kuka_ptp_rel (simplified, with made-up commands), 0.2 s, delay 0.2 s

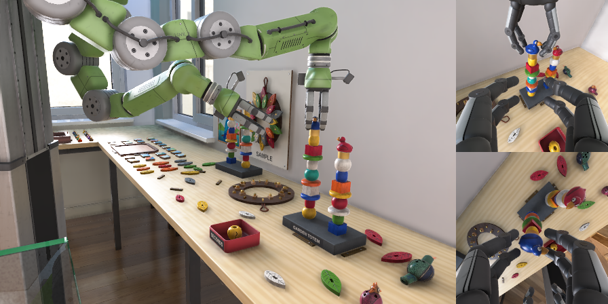R joints -20 58 29 18 132 132 -101, 661 17 1067, 0 0 -100, -30 -95 0, 40, tips 18 -28 146, 18 28 146, -18 28 146, -18 -28 147. L joints -31 -53 77 90 137 68 -83, 523 36 1063, 86 -11 -50, -13 -99 0, 42, tips 18 29 146, 18 -29 147, -18 -29 146, -18 29 146. Torso joints 755. Base. Camera 325 -881 1191, 10 97 -22, 99 -11 1

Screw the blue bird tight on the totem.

R: PTP_REL {A1 -0.02, A2 1.00, A3 1.70, A4 -4.65, A5 1.95, A6 -3.26, A7 -21.21}
R: GRIP(33.4)
R: SET_thumb({thumb_x 0.0, thumb_y 4.8, thumb_z 0.0})
R: SET_index({index_x 0.0, index_y -4.9, index_z -0.1})
R: SET_middle({middle_x 0.0, middle_y -5.6, middle_z 0.0})
R: SET_ring({ring_x 0.0, ring_y 6.3, ring_z -0.2})
L: GRIP(42.3)
